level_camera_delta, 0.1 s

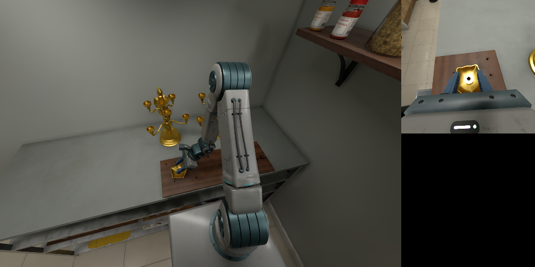R -121 716 391, -67 73 -15, -21 1 98, 42. Base. Camera 783, 0 75 66, 100 0 0

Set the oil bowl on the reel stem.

R500503500500500500500 B500500500
